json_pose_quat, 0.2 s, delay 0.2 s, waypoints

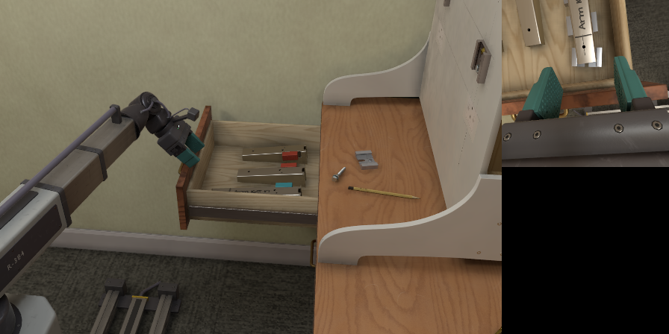R 703 -278 170, 0 -67 -74, -100 0 0, 60. Camera -577 -587 1051, 81 10 -58, 11 -99 -1
{"arm": {"position": [0.703, -0.278, 0.170], "rotation": [0.254, 0.659, -0.660, 0.255], "gripper": 0.060}}

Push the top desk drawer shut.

{"arm": {"position": [0.699, -0.207, 0.180], "rotation": [0.278, 0.650, -0.650, 0.277]}}
